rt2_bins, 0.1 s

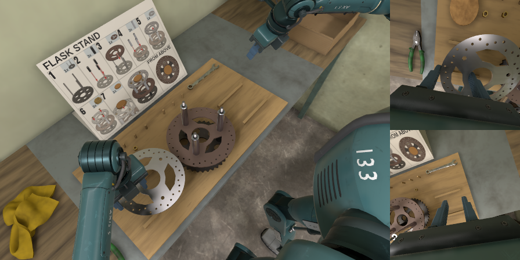R 461 -272 212, 37 -3 -93, -10 -99 0, 32. L 445 261 121, -1 1 -100, -5 -100 -1, 65. Base. Camera 185 280 724, 38 -37 -85, -74 -67 -3

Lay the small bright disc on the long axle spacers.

0 128 128 128 128 128 128 180 129 121 142 128 127 116 128 128 128 128
